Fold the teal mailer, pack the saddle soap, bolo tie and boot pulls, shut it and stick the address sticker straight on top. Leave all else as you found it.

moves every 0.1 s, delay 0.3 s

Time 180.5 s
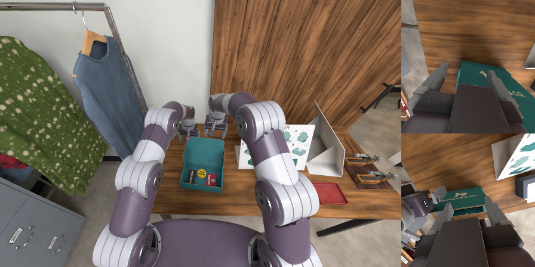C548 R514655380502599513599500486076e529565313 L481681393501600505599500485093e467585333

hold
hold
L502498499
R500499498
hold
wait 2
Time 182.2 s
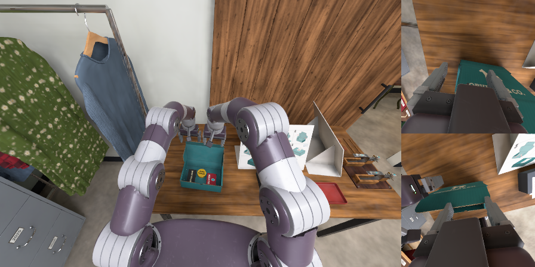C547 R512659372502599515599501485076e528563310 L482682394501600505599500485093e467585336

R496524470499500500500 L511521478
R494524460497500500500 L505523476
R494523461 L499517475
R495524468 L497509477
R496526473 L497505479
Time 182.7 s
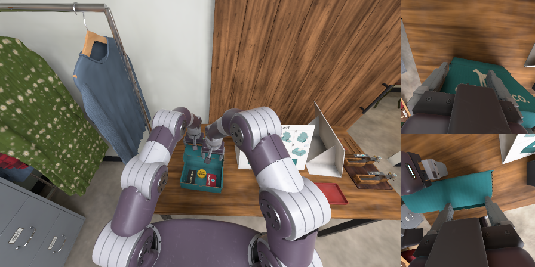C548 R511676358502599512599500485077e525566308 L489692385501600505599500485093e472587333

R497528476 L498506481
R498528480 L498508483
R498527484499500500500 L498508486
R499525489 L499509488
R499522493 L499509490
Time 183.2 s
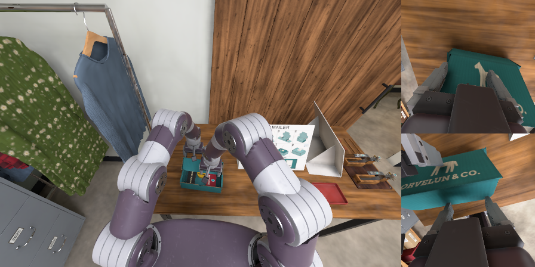C548 R508689343502599511599500485076e521569307 L488697374501600506599500485093e473584331

R500520496 L499509491
R500518499 L499509491
R500517500 L499509492
R500515501 L499508494
R499513498 L499507495
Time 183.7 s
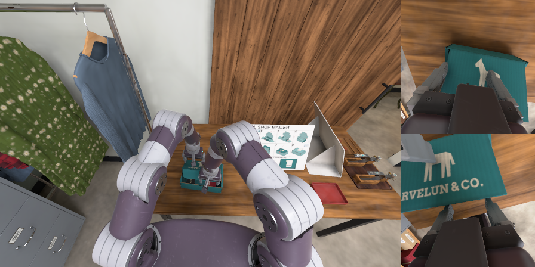C548 R508701339502600510599500485076e518578310 L487702370501600506599500485093e474585331

R499510495 L499508495
R498506492 L499508496
R498501490 L499509496
R498495485 L499510496
R497490479 L499511496
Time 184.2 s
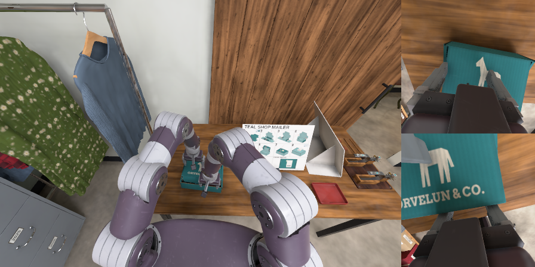C548 R507709337502600510599499485076e517585311 L487705368501600506599500485093e474587331

R497481478 L500511497
R498476481 L500511498
R499483489 L500507499
R500494495
hold
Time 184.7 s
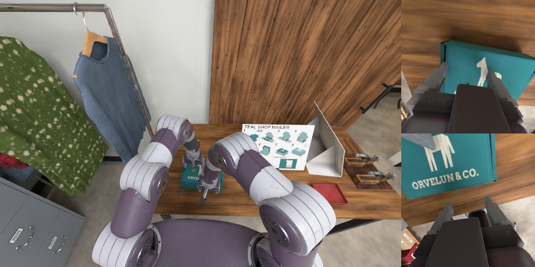C548 R506703328502599511599500485076e516581303 L487710366501600505599500485093e475591332

hold
R514493502498499500500 L500491499
R528485505497499500500 L500482499
R537481507496499501500 L500479500
R541480508496498500500 L499482498
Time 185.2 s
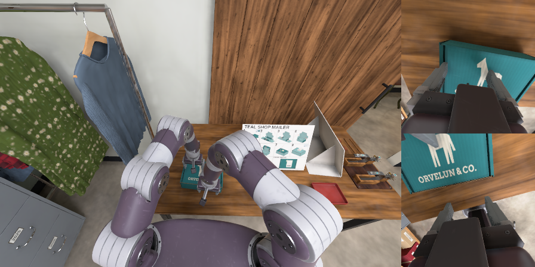C548 R506700327502599510599500485076e517577301 L486711366501600505599500485093e475592333

R543479508496498500500 L490480491499499500500
R544478509496498500500 L479477482497499500500
R543478508496498500500 L472473475497498501500
R542478508496498499500 L469470472497498501500
R539480507496499499500 L467469471496498501500
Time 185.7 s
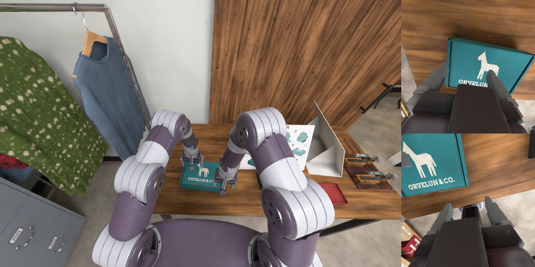C548 R526690330500600503599501488076e529567309 L483701364501600504599500486093e473584329

R536482507497499499500 L467470471496498501500
R530485506497499499500 L469472473496498501500
R523488504498499499500 L472475475496498501500
R513493502 L477479480496498501500
R505496501 L482483484
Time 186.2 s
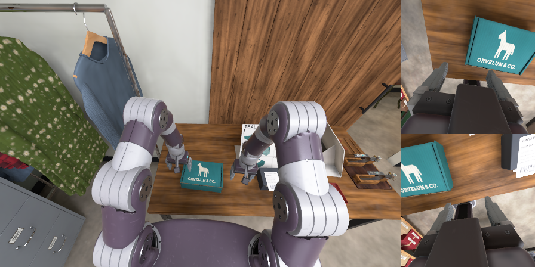C548 R546681335499600497600501491076e545560307 L467686351500600499599500489093e462567322

L490490490498499500500
hold
R500500499
hold
hold
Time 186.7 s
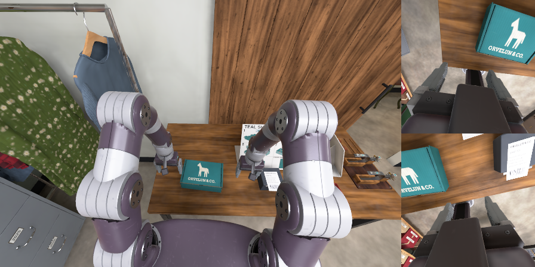C548 R551678336500600495600500492076e548559306 L459678343500600495600499492093e455558314

hold
B496503499
B487511494
B475521489
B467528486
B466529486
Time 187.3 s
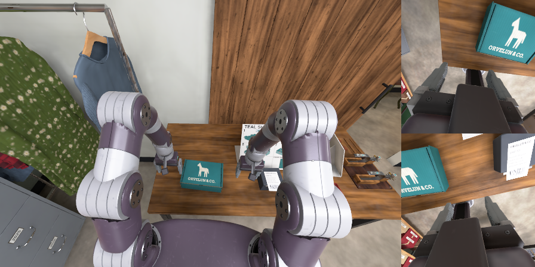C548 R550678335500600495600500492076e548559306 L458678343500600495600500492093e455558313

R498498498500500500500 B472524488
B484514493
hold
hold
hold
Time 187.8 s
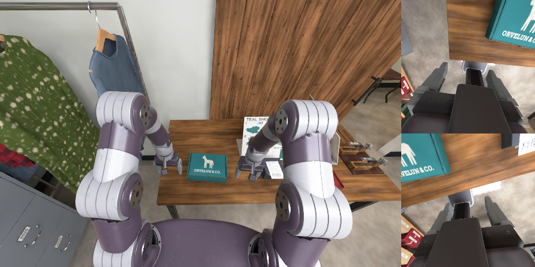C547 R551677336500600496600500492076e550559309 L459677344500600495600499492093e457558316

hold
hold
hold
hold
hold
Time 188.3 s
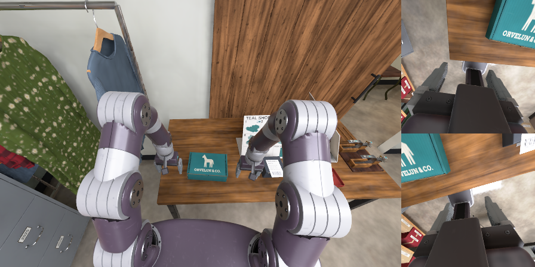C548 R550679335499600494600500491076e547559305 L458678343500600494600500492093e454558313

hold
L500499499
R501499498501498499496
R506500499505493498500
R511502501508487496500
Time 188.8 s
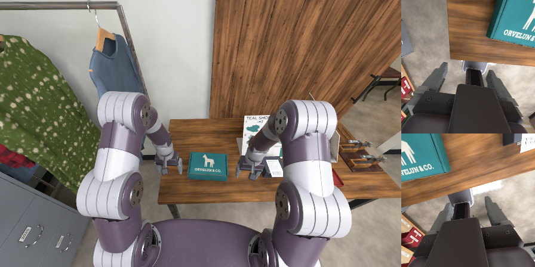C548 R551678336499600495600500492076e548559306 L459678343500600495600500492093e455558314

R516502502509485495497
R519503502510485495494
R522503502511485496500
R522504501510486498497
R519502501509489500500
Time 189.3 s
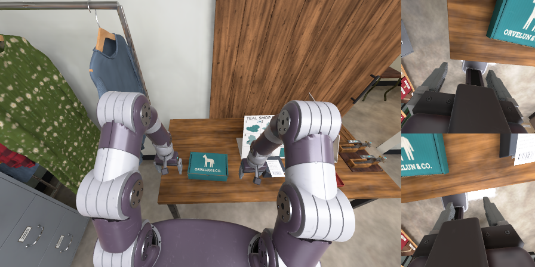C548 R555679336504600504600496507069e550558305 L459678343500600495600500492093e455558314

R515501501508492501500
R513501501507493501500
R512501501507494502497
R512501500508494502500
R512501500508494502500
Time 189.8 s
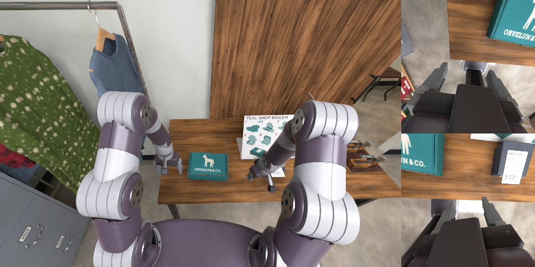C548 R564681337503598522596491527063e557558305 L458678343500600495600500492093e455558314

R512501500508494501500
R511501501509494501496
R512501501509494499500
R512501500509495497500
R511501500508495496500
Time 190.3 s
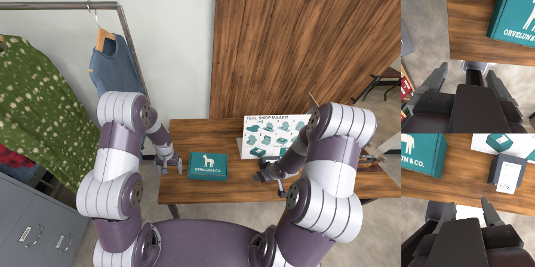C548 R570682338497594535592490537060e566560304 L458678343500600495600500492093e455558314

R511501500508495496497
R511501500508495495500
R511502500508495494500
R511501501508494494500
R511501501509495494497
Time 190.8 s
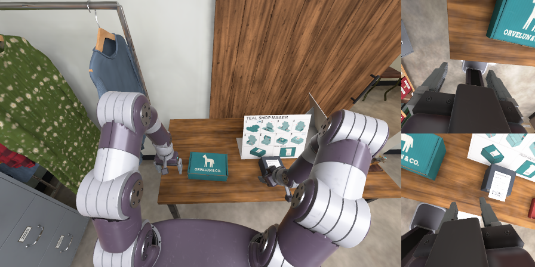C548 R576683339496588547588481544053e574564302 L458678343500600495600500492093e455558314

R511501500509495494500
R510501500508495494500
R510501500508495493500
R510501500508495493497
R511501500509495494500
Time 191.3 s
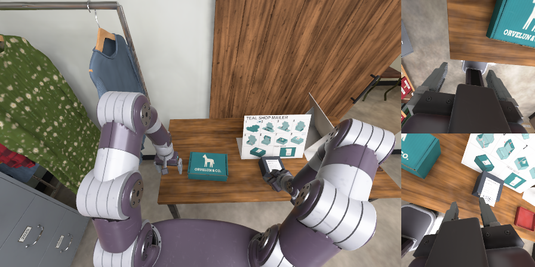C548 R582685339499580560581466548050e580569300 L458678343500600495600500492093e455558314

R511501500509495494500e518515496
R510501500509495494500e518515496
R510501500509495494496e517516496
R510502500509495494500
R510501500509495494500
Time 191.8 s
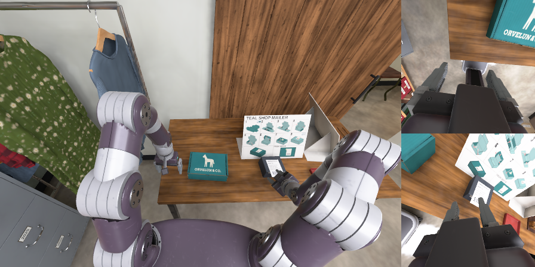C548 R588686340501571571571450549047e588576298 L458678343500600495600500492093e455558314

R510501500509495494500
R510501500508496493497
R510501500508496493500
R510501500508495493500
R509501499508495493500
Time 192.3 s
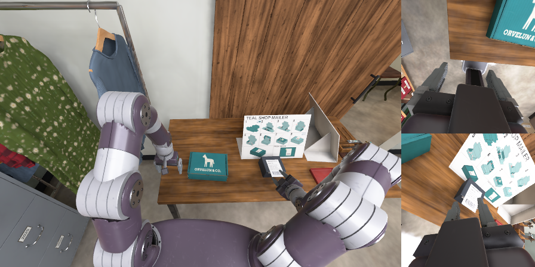C548 R594687341501557582559433545043e596585295 L458678343500600495600500492093e455558314

R509501499508495492500
R509501500507495491500
R509502500506495491500
R509503499505496492500
R509502500506496492500
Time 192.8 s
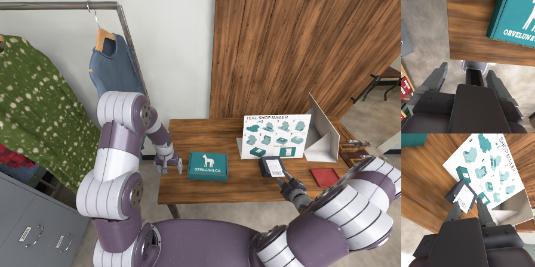C548 R599688341500545590546420540040e602593290 L458678343500600495600500492093e455558314

R508503500506495492500
R507504500505495491500
R507505499504495491500
R507506499504494491500
R507511500501494490500
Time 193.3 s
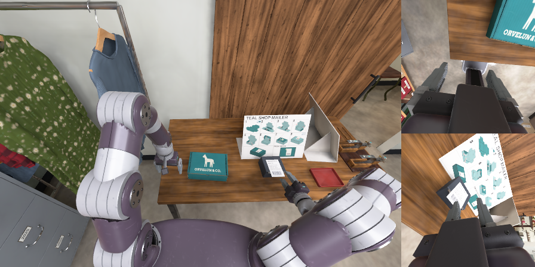C548 R604690342498535594530411534040e607601287 L458678343500600495600500492093e455558314

R506516500497494489500
R503517499493496490500
R500516499489499492500
R499512499487501493500
R498509499488501494500
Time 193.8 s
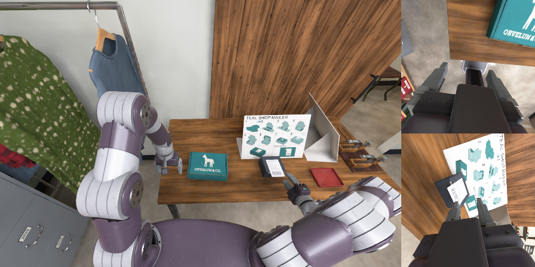C548 R608695342494533594510406533040e609607285 L458678343500600495600500492093e455558314

R499504499493500496500
hold
hold
hold
hold
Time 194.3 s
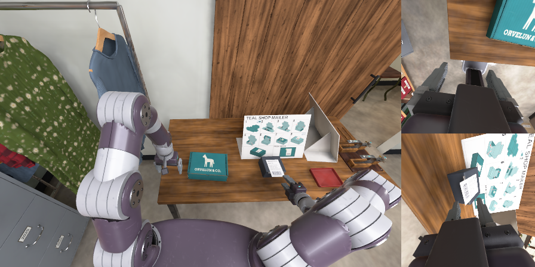C548 R608702342497549587499413549040e607604289 L458678343500600495600500492093e455558314

hold
R498498500
hold
hold
R499503501
R499508504
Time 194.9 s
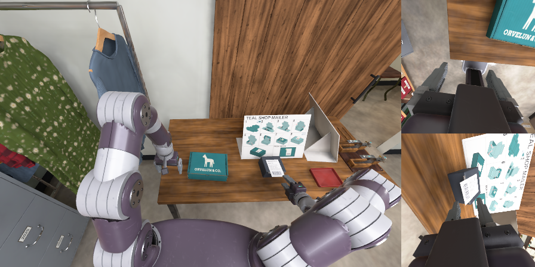C548 R608702342497550587499413550040e606604289 L458678343500600495600500492093e455558314

R498513507500501500500
R498515509
R498514513
R499511517
R498507517
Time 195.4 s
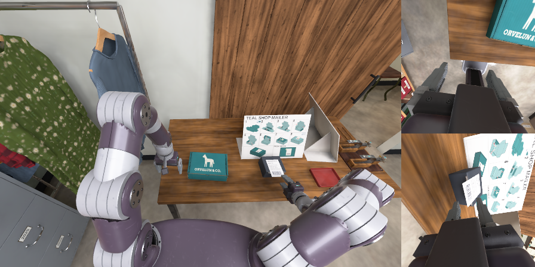C548 R608706344498550587499413550040e606607291 L458678343500600495600500492093e455558314

R499504514
R499502510
R499501507
R499500504
hold
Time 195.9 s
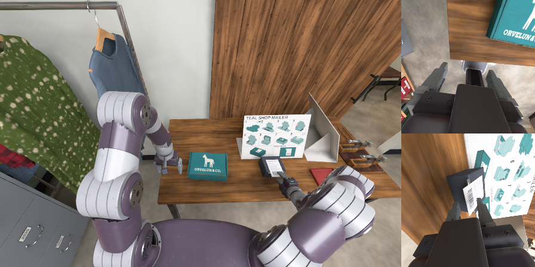C548 R608711353498550587499413550040e603613297 L458678343500600495600500492093e455558314

hold
R499499499500500500460
hold
hold
hold
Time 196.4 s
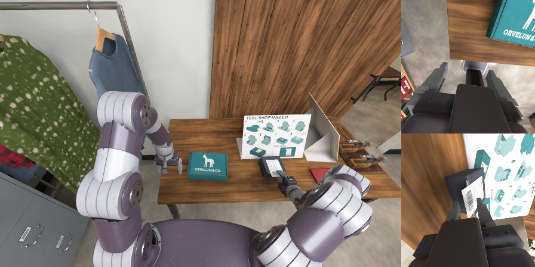C548 R608712354498550586499413550040e602614298 L458678343500600495600500492093e455558314

R499502499
R499503499499500500500
hold
hold
R499502499
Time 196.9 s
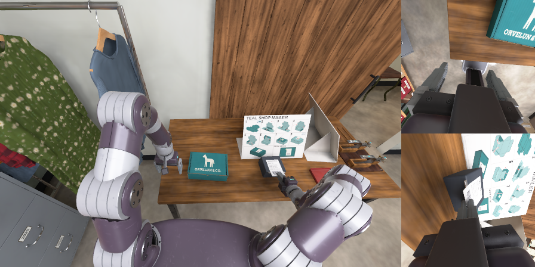C548 R608711355498549587499413549005e603614298 L459678343500600495600500492093e455558315

R499496501
R499489504
R498485506
R498483508
R498480510
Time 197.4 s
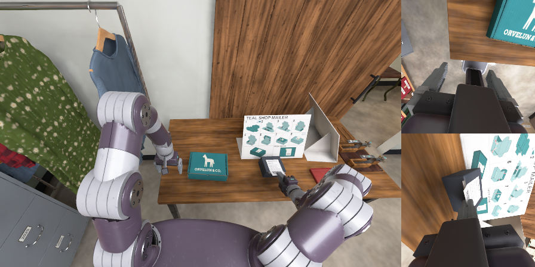C548 R608710355498548588499412548003e603613298 L459678343500600495600500492093e455558315

R498480509
R499473507
R499466505
R499460501
R499461497
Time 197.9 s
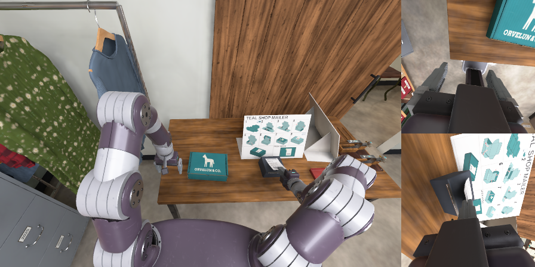C548 R608700359498550587499413550000e600604300 L458678343500600495600500492093e455558314

R499474497
hold
hold
hold
hold
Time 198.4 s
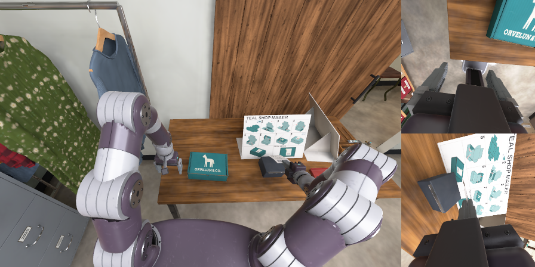C548 R608684359498550587499413550000e596588298 L458678343500600495600500492093e455558314

hold
R499498498
hold
hold
R500499499
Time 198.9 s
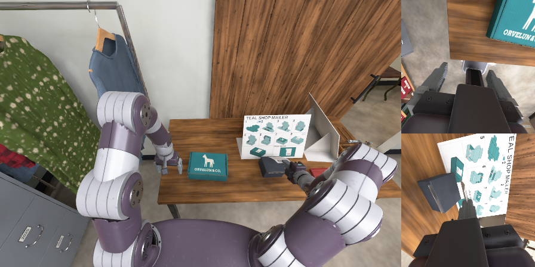C548 R608684359498550587499413550000e596588298 L458678343500600495600500492093e455558314

hold
hold
R483497502500501500500
R467496505500502500500
R455495507500502500500
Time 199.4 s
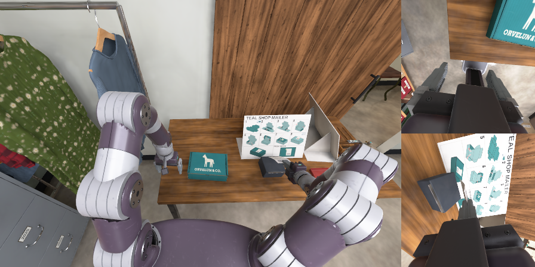C548 R608684359498550587499413550000e596588298 L458678343500600495600500492093e455558314

R452494508500502500500
R451494508501502500500
R451494507501502500500
R450494507500502500500e459494521 Le500501500
R450494508500502500500
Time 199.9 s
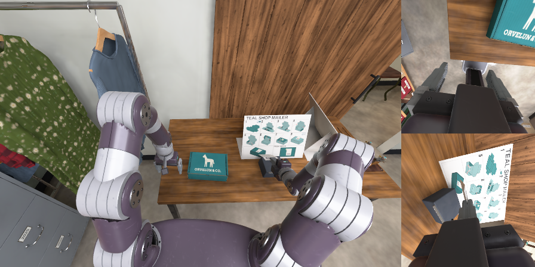C548 R590682363501550586501414550000e586585304 L458678343500600495600500492093e455558314

R451494508500502500500
R451494508501502500500
R454494507501502501500
R460495506
R467495505500501500500
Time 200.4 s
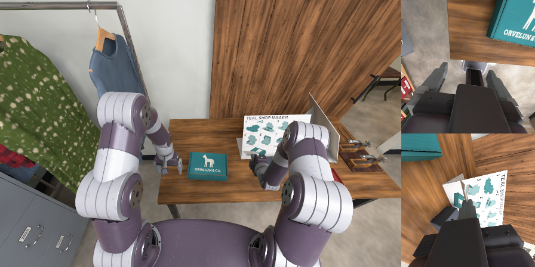C548 R567680367505550586502414550000e564582314 L458678343500600495600500492093e455558314

R474496504
R485498501
hold
R500499499
hold
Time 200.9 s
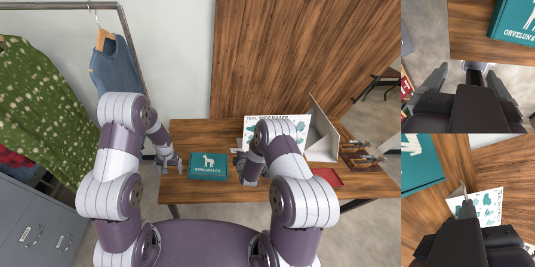C548 R547678371507550586504413550000e544580316 L459678343500600495600500492093e455558314

hold
hold
R501500499
hold
hold
hold
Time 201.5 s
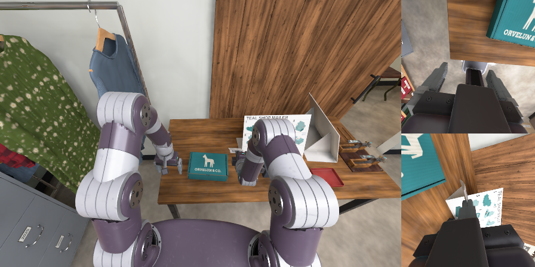C548 R547678371507550586504413550000e543580316 L459678343500600495600500492093e455558314

B499502495
B497507481
B495513463
B494518449
B494519445
B494517450
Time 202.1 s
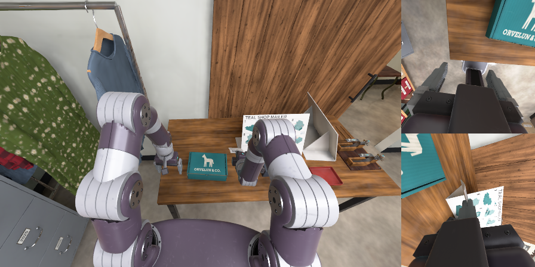C548 R547678370507550586504413550000e542580315 L458678343500600495600500492093e455558313

B496512465
B498506484
hold
hold
R501499499
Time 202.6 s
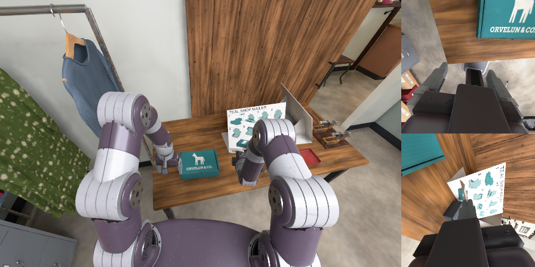C548 R547678371507550586504413550000e544580316 L459678343500600495600499492093e456558314

hold
hold
hold
hold
R499499499
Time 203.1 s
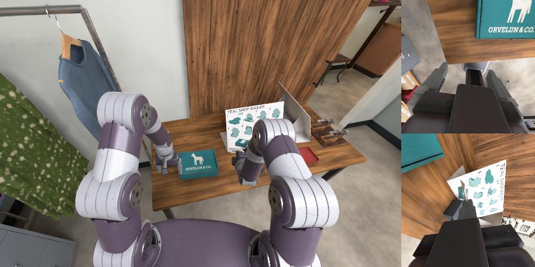C548 R547678371507550586504413550000e543580316 L458678343500600495600500492093e455558314

R490499498500498500500
R479499497500496500500
R467500497500495500500
R458500497500495500500 L499500500500500500491
R451500496500496500500 L498502509501498500500
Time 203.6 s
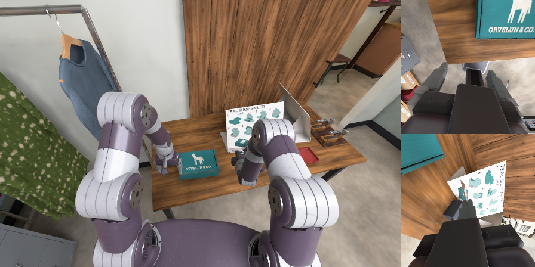C548 R545678371506550586503413550000e542580316 L458678343500600495600500492093e455558314

R447499496500496501500 L497504520501496500483
R444500496500495501500 L496506531501495500500
R444502496500495500500 L495509540502495500491
R445504497500495500500 L496511547502495500500
R448506498500495501500 L498512552502495500490
